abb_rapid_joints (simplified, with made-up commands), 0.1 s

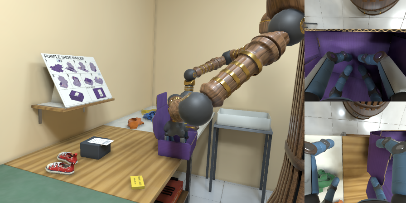R joints 61 83 -114 121 77 -65 14, 537 -226 140, -1 17 -99, 66 74 12, 153, tips 0 -87 179, 87 -1 179, 0 86 179, -88 0 179. L joints 48 53 -109 110 55 -71 26, 526 17 26, 2 -30 -95, -74 64 -21, 28, tips 0 24 178, 25 0 179, 0 -24 179, -25 0 179. Torso joints 401. Base. Camera 206 1184 471, 37 -91 -16, -92 -38 3
T_ROB_R: MoveAbsJ [60.7,83.2,-113.5,120.5,76.8,-65.3,13.7], v10, fine, tool0;
T_ROB_R: g_MoveTo 153.4;
T_ROB_R: Set_thumb [0.0,-87.2,178.9];
T_ROB_R: Set_index [87.1,-0.6,179.0];
T_ROB_R: Set_middle [0.0,85.8,178.8];
T_ROB_R: Set_ring [-87.7,-0.2,179.0];
T_ROB_L: MoveAbsJ [48.4,53.2,-109.1,110.2,54.7,-70.9,26.0], v10, fine, tool0;
T_ROB_L: g_MoveTo 28.4;
T_ROB_L: Set_thumb [0.0,23.6,178.3];
T_ROB_L: Set_index [24.8,0.0,178.7];
T_ROB_L: Set_middle [0.0,-24.4,178.6];
T_ROB_L: Set_ring [-24.6,-0.1,178.9];
Set_torso [400.9];
Set_base [0.0,0.0,0.0];

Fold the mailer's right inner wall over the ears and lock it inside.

T_ROB_R: MoveAbsJ [56.8,83.7,-113.5,121.3,75.3,-66.5,18.9], v200, fine, tool0;
T_ROB_R: g_MoveTo 146.4;
T_ROB_R: Set_thumb [0.0,-82.4,178.8];
T_ROB_R: Set_index [82.1,-0.1,179.0];
T_ROB_R: Set_middle [0.1,80.8,178.8];
T_ROB_R: Set_ring [-82.8,-0.2,179.0];
T_ROB_L: MoveAbsJ [48.7,52.7,-109.7,109.3,54.6,-70.0,25.2], v50, fine, tool0;
T_ROB_L: g_MoveTo 39.5;
T_ROB_L: Set_thumb [0.0,34.7,182.9];
T_ROB_L: Set_index [25.2,-0.1,178.9];
T_ROB_L: Set_middle [0.0,-24.8,178.7];
T_ROB_L: Set_ring [-34.7,4.9,183.1];
Set_base [-0.1,0.0,0.0];
